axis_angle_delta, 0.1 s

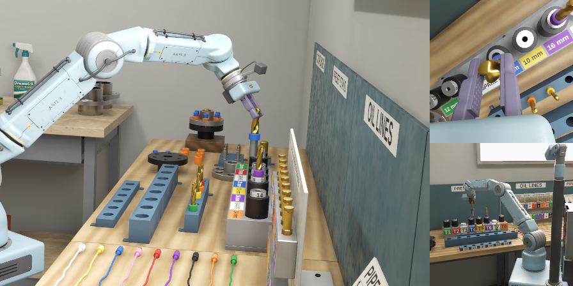R 608 -426 273, 9 -63 -77, -99 -15 1, 19. Base. Camera -975 -1392 563, 81 56 -20, 58 -82 6

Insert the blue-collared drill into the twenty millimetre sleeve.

position: 1.8 -0.7 -0.6; rotation: -0.81 -0.57 0.08 0.6; gripper: 0.0
base: 0.0 0.0 0.0
